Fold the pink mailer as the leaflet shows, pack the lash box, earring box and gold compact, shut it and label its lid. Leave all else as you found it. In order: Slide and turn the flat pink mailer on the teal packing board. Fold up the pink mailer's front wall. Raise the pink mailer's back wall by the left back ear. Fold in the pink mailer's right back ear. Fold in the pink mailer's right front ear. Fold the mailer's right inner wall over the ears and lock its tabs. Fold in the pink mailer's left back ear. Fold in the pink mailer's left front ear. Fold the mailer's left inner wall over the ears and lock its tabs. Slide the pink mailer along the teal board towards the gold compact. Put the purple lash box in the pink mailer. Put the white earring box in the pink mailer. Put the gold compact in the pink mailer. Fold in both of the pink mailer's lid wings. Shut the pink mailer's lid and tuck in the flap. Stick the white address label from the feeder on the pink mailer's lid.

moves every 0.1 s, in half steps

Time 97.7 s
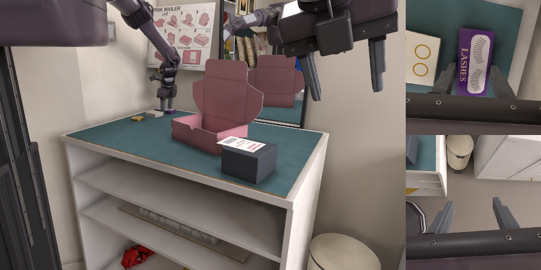C518 R546515343545582535585474454060e469460261 L451582592489597523547484587052e437473514

L497498496500500500497
hold
L498496499500500500497
hold
L497494496501500498497
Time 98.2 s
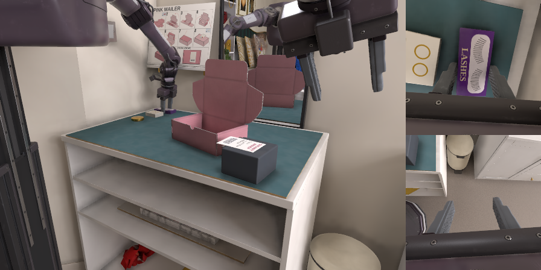C518 R546515343545582535585474454060e469460261 L451582592489597523547485587050e438474514

L493474492507500495500
L491448486514500491500
L485436476515500492497
L479438462513500493500
L480440456507500495500
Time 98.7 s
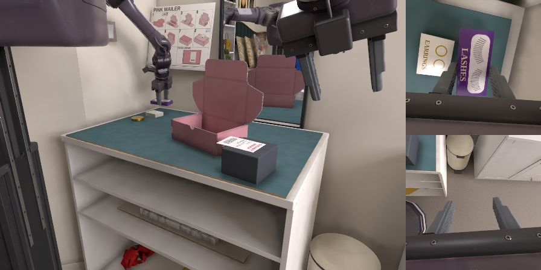C518 R546515343545582535585473454060e468460261 L447568585495594534546472584050e418456516

L487438457
L493436462501500498500
L494434468
L496452478
L497480489
